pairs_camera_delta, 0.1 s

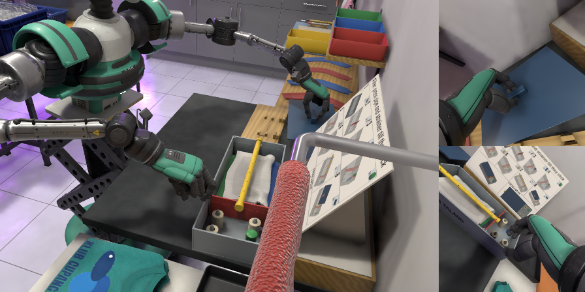R -56 109 775, 15 82 55, 99 -10 -13, 28, tips 15 25 125, 23 68 125, 6 68 125, -10 40 66, -21 39 60. L 326 -107 1198, -4 83 56, -98 -14 13, 11, tips 16 -34 124, 24 -60 125, 7 -60 125, -10 -43 56, -22 -42 51. Base. Camera 664, 4 -82 -57

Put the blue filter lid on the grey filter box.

R: position x=+0 y=+0 z=+0 thumb thumb_x=-1 thumb_y=+0 thumb_z=-1 index index_x=+0 index_y=+0 index_z=+0 middle middle_x=+0 middle_y=+1 middle_z=+0 ring ring_x=+0 ring_y=+0 ring_z=+0 little little_x=+0 little_y=+1 little_z=+0 | L: position x=-27 y=-18 z=+0 rotation rx=-0.1 ry=+0.4 rz=+0.9 grip=-11 thumb thumb_x=+2 thumb_y=-23 thumb_z=-9 index index_x=-2 index_y=+11 index_z=-4 middle middle_x=-1 middle_y=+11 middle_z=-5 ring ring_x=+0 ring_y=+0 ring_z=+0 little little_x=+0 little_y=+0 little_z=+0 | base forward=+0 left=+0 turn_left=+0.0
